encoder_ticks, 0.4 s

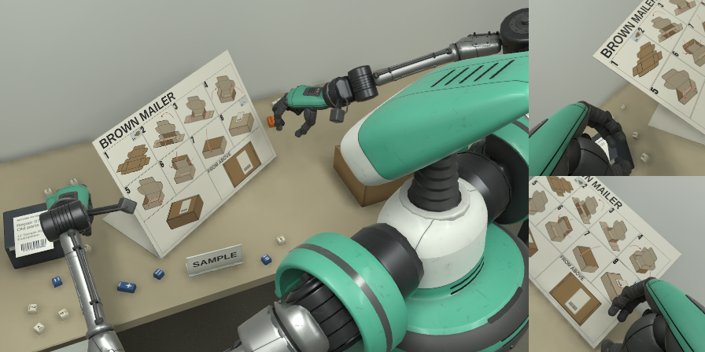R joints 139 63 -144 121 49 -23 60, 536 -185 145, 25 13 -96, 86 42 28, 30, tips 15 24 124, 24 69 125, 6 70 125, -10 40 66, -22 39 60. L joints 41 62 -20 99 75 -59 -8, 586 328 166, 20 -9 -98, -88 42 -22, 23, tips 14 -28 124, 24 -66 125, 6 -66 125, -10 -40 66, -21 -39 60. Torso joints 231. Base. Camera -246 612 1089, 52 -48 -70, -68 -74 0
3624,2765,411,3422,2602,1781,2730,30,15,24,124,24,69,125,6,70,125,-10,40,66,-22,39,60,2514,2754,1821,3173,2897,1378,1957,23,14,-28,124,24,-66,125,6,-66,125,-10,-40,66,-21,-39,60,231,0,0,2048

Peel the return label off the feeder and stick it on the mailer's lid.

3628,2765,410,3423,2607,1781,2727,30,15,24,124,24,69,125,6,69,125,-10,40,67,-21,39,60,2495,2755,1878,2987,3046,1439,1718,23,15,-28,124,24,-66,125,6,-66,125,-10,-41,66,-21,-39,60,230,0,0,2048
